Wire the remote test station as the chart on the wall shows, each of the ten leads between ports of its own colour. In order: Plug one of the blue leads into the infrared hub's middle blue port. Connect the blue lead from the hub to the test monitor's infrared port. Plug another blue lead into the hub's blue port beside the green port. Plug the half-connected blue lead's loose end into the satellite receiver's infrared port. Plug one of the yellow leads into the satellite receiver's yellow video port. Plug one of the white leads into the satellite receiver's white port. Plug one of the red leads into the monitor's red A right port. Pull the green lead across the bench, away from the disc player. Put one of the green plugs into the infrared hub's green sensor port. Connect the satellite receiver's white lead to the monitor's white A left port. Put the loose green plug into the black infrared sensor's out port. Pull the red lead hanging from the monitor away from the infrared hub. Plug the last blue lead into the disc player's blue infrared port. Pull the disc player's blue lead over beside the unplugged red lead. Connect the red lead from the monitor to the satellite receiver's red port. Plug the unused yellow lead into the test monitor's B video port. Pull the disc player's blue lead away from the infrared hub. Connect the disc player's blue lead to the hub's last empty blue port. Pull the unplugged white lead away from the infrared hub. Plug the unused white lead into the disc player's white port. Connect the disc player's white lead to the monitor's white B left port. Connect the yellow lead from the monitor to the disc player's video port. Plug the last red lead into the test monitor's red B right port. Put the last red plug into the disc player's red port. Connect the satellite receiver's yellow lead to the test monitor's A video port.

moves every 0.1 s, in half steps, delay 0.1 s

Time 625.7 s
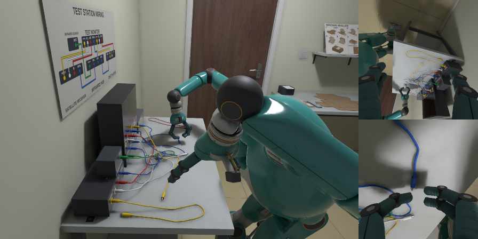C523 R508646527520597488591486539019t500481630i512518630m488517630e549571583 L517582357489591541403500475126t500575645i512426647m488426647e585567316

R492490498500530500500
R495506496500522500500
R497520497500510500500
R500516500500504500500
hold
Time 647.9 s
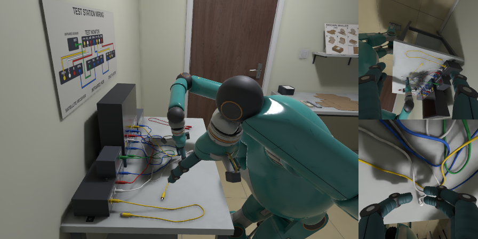C523 R509647478516597517480486597019t500481629i512517631m488518637e509570540 L517582357489591541403500475126t500575645i512426647m488426647e585567316

Rm500504504
Rm500504504
Rm500504504
Rm500505504
Rm500505503
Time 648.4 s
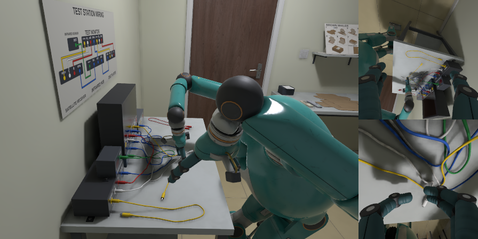C523 R509647478516597517480486597023t500481629i512517631m488525643e509570540 L517582357489591541403500475126t500575645i512426647m488426647e585567316

Rm500506503
Rm500504502
R504498501500502500500i500500499m500510495
R520496508500508500500m500501484
R537496515500512500500e511480518
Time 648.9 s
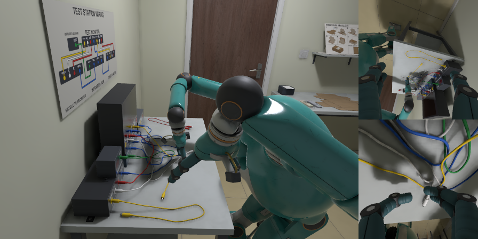C523 R510646479516597517482486597027t500481629i512517631m488533643e509570540 L517582357489591541403500475126t500575645i512426647m488426647e585567316

R540498518500514500500m500494490e518432501 Le500498500
R538500518500516500500m500492497e527382473
R537498517500518500500m500488499e536370458
R533498516500518500500t500502498i500497499m500498499e536392450
R532502518500514500500t500501500i500501500m500496500e533418454
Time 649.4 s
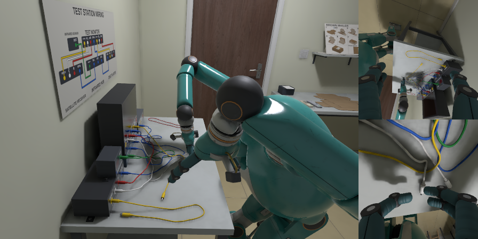C523 R521646484519597514498486599021t500481629i512517630m488522630e517543534 L517582357489591541403500475126t500575645i512426647m488426647e585567316

R526504516500510500500t500500499i500498499e525444466
R514500508t500504498i500495498m500493498e513474483
R504500501t500499500i500501500m500496500
Rt500502500i500499500m500498500
Rt500498502i500503501m500500501
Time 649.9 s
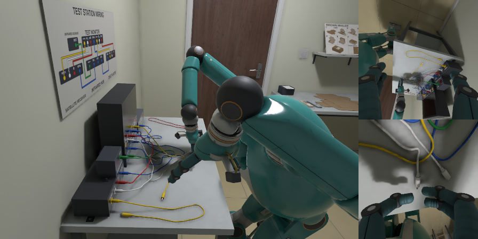C523 R525646486519597513502486599016t500483628i512515629m488518630e521536530 L517582357489591541403500475126t500575645i512426647m488426647e585567316

R493504502501500498500i500502501
R484514506
R477526508501500498500
R479536506501498498500
R486538504
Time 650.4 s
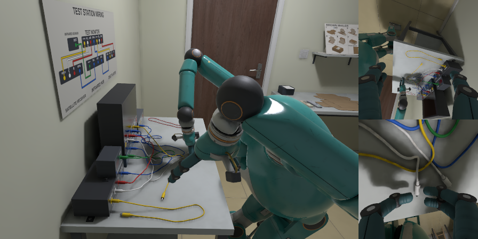C523 R521651487521597513502486599018t500482629i512517630m488518630e519539530 L517582357489591541403500475126t500575645i512426647m488426647e585567316

R493532502
R500520500
R500510500500500500500
Rt500498502
Rt500497503
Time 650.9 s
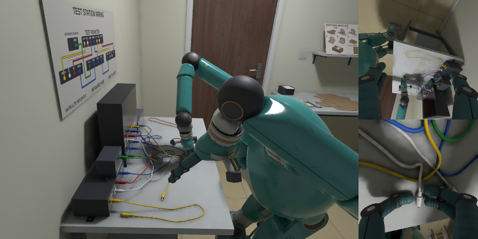C523 R520656487521597513501486599017t500484627i512517630m488518630e516543529 L517582357489591541403500475126t500575645i512426647m488426647e585567316

Rt500496504i500500501
Rt500502503i500496501m500495501
Rm500495500
Rt500502502i500495500m500495500
R501508504t500502502i500495501m500495500
Rm500495500
Rt500502502i500496501m500495500
